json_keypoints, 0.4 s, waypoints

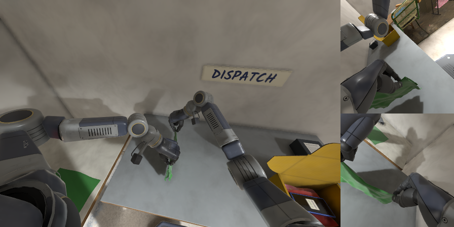R 551 62 171, 0 0 -100, -1 100 0, 0, tips 15 38 125, 16 52 126, 6 45 63, -10 43 56, -22 42 51. L 362 61 172, 0 0 -100, 0 100 0, 0, tips 15 -39 125, 16 -53 126, 6 -45 63, -10 -43 56, -22 -42 51. Base. Head 10 42. Camera 117 16 688, 73 13 -67, 17 -98 0
{"right": {"points": [550.8, 62.7, 291.5, 551.0, 52.3, 171.5, 550.9, 72.3, 171.4], "thumb": [15.0, 37.8, 125.1], "index": [16.5, 51.8, 125.7], "middle": [6.4, 44.9, 62.6], "ring": [-10.0, 43.4, 55.7], "little": [-21.9, 41.9, 51.0]}, "left": {"points": [362.1, 61.1, 292.3, 362.3, 71.5, 172.3, 362.4, 51.5, 172.3], "thumb": [15.0, -38.6, 125.1], "index": [16.3, -52.7, 125.9], "middle": [6.2, -45.1, 62.6], "ring": [-10.4, -42.5, 55.7], "little": [-21.8, -41.5, 50.6]}, "base": [0.0, 0.0, 0.000], "head": [0.175, 0.735]}

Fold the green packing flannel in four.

{"right": {"points": [550.5, 64.2, 270.7, 550.3, 54.3, 150.7, 550.0, 74.3, 150.7], "thumb": [16.1, 52.5, 120.2], "index": [18.5, 37.8, 120.6], "middle": [6.4, 44.7, 63.1], "ring": [-10.2, 43.6, 55.5], "little": [-21.5, 41.9, 51.2]}, "left": {"points": [362.2, 63.2, 272.0, 362.3, 74.0, 152.0, 362.5, 53.5, 151.9], "thumb": [15.9, -51.9, 120.6], "index": [19.0, -39.9, 121.5], "middle": [6.2, -44.5, 62.8], "ring": [-10.6, -42.8, 55.3], "little": [-21.4, -41.5, 50.7]}, "base": [0.4, 0.4, 0.000]}
